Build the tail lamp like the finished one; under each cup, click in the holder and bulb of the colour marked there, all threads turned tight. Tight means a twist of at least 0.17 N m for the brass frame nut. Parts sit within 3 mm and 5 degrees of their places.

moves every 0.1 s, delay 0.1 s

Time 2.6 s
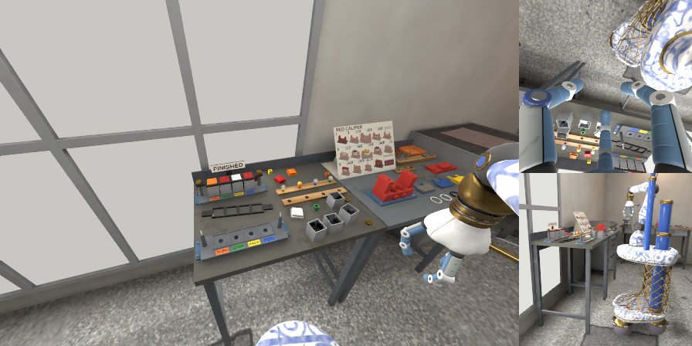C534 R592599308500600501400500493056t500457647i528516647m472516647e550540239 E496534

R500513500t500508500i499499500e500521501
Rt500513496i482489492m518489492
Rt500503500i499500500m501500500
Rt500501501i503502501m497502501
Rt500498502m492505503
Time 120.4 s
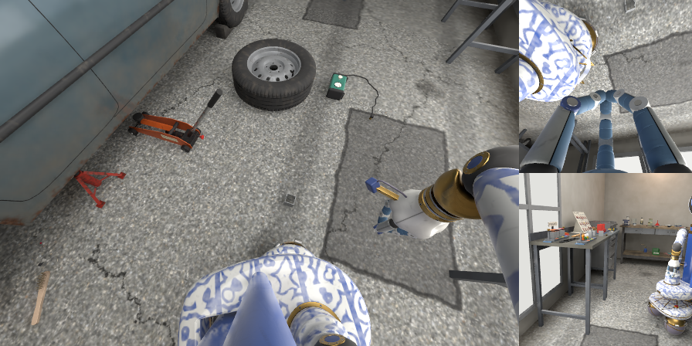C565 R573613269501600495592501540000t500493647i506504647m493504647e527527208 E580565

R500500500
hold
R499502503500499500500t500503498i496498498m504498498
R496508509500497500500t500497499i502501499m498501499
R493515518501494500500t500488500i510505500m490506500
R489522527501491500500t500485500i513507500m487508500
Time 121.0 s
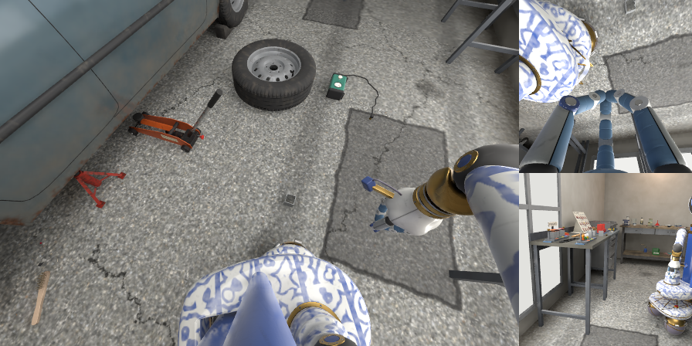C565 R572615271501600495590501543002t500491646i507505646m492505646e529527209 E580565

R487528533501489501500
R486532537501488501500m494503500
R485534540502487501500t500499500i502501500m498501500
R484536541502486500500
R484537539502486500500
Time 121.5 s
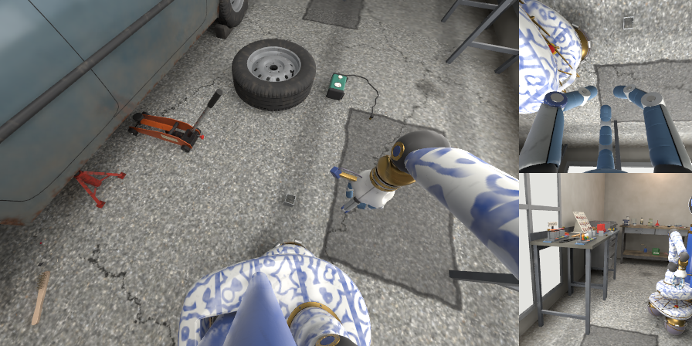C565 R564632291501600496578502563028t500477646i519511647m481512646e559532222 E580565

R485539537502486501500t500501500m501499500
R486540536502486501500
R487541534502486500500
R488543532502486500500
R489545530502488500500
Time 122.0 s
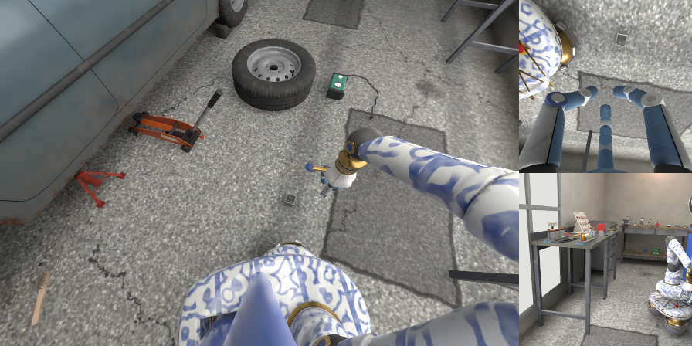C565 R557651308500600498562501578027t500478646i519511647m482511646e570543240 E580565

R490547527502490500500
R491549524502493500500
R493550521501495500500
R495551518501496500500e501536531
R496552516501496499500e500538529
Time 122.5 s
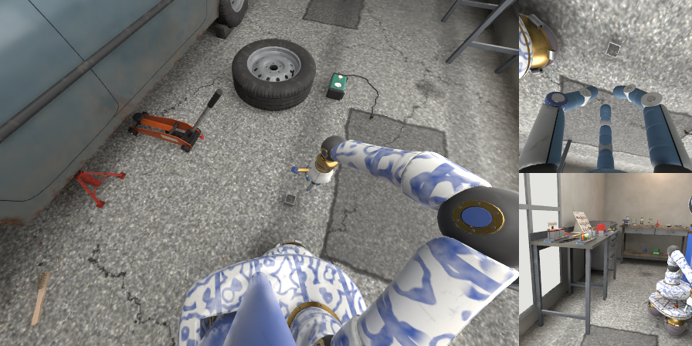C565 R552676321500600499550501586027t500478646i519511647m482511646e573561260 E580565

R497553514501496499500
R498554512501496500500
R499554510501496500500
R499554509501496499500
R499554507501496499500
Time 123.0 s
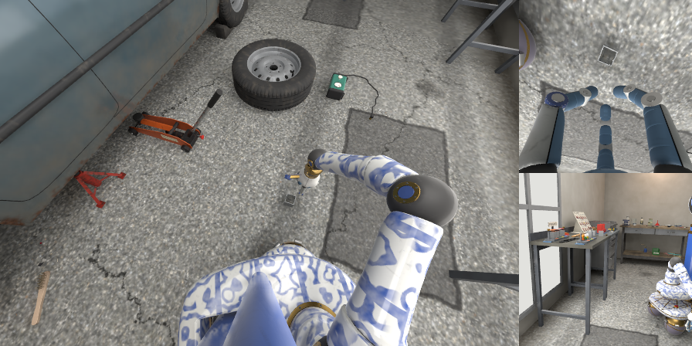C565 R550704327499600499544501590027t500478646i519511647m482511646e572582273 E580565

R500554506501496500500
R501553506501496500500e496546511
R500550505501496499500e494545509
R501544504501497499500
R501536503501497500500
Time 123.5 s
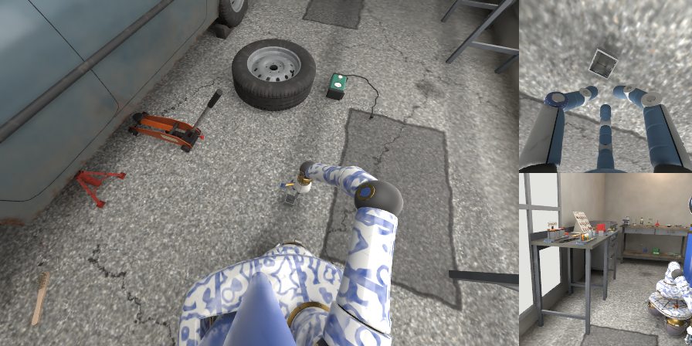C565 R549731330500600499538501592027t500478646i519511647m482511646e569605281 E580565

R502528502
R501519501
hold
R500501501
hold
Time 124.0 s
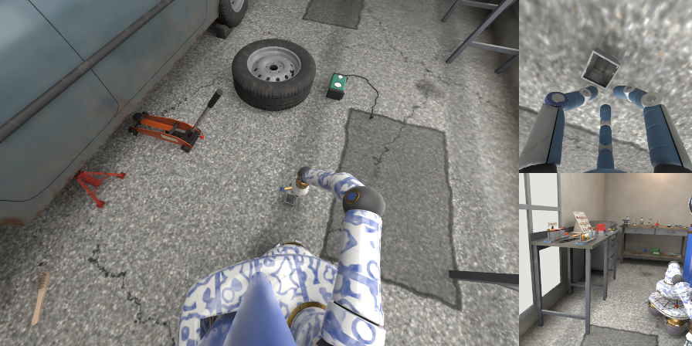C565 R549742331500600500537500593027t500478646i519511647m482511646e567617281 E580565

hold
R495506503500499500500
R491512506500498500500
R489514506
R491511506501499499500
R494507504
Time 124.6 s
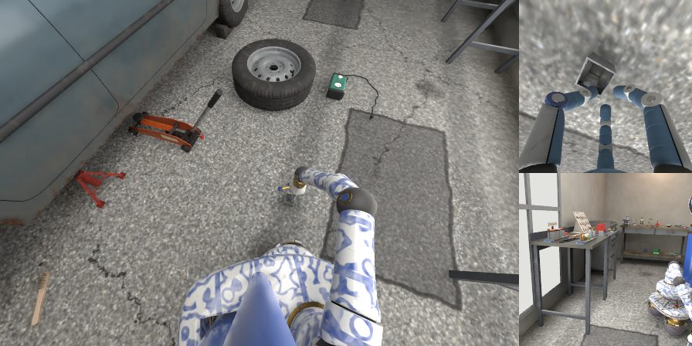C565 R547746333500600500535501594027t500478646i519511647m482511646e564622282 E580565

hold
hold
hold
R501507500t500505500i496498500m504498500
R501514499
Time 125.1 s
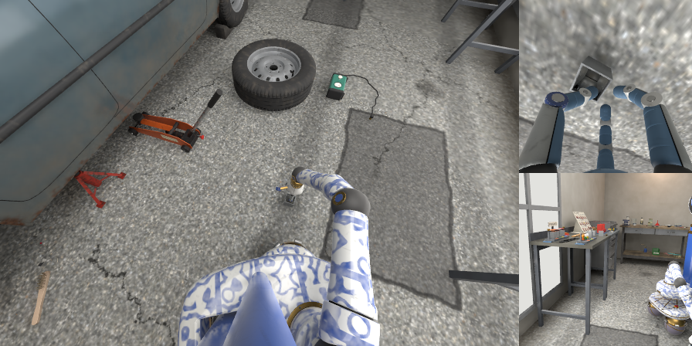C565 R545748334500600501535499594027t500479646i519511647m482511646e561624283 E580565

R500514499t500505500i496498500m504497500
R500510500500499500500t500505500i496497500m504497500
R500506500t500505500i496497500m504497500
R500503500t500505500i496497500m504498500
Rt500505500i495497500m505498500
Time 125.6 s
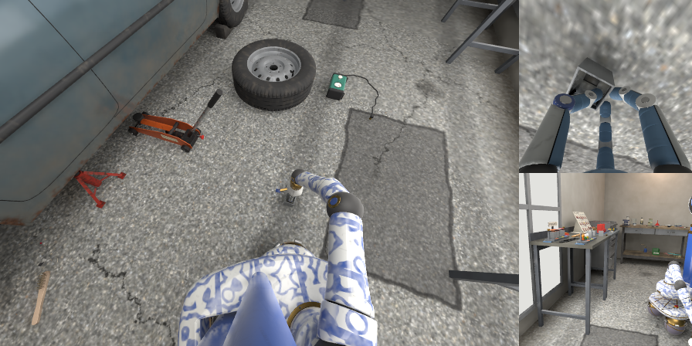C565 R545753334500600500534500594012t500487647i513507647m488507647e560630282 E580565

Rt500505500i495498500m505498500
Rt500499500i495497500m505497500
R500499500t500503498i496497497m504497497
R500492500t500510495i490493493m510493493
R500483500t500517491i485490488m515490488
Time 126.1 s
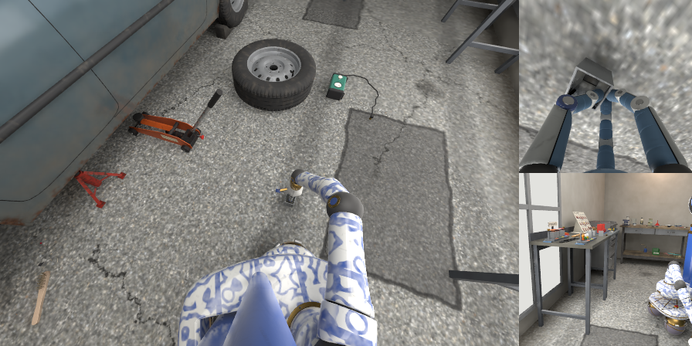C565 R545753334500600500534500594003t500489647i508505646m493505646e560630282 E580565

R500471501t500518490i484489488m516489488
R500461501
R500453501m514488489e512460500
R500450500499501501500i485488489
R501449498499502501500
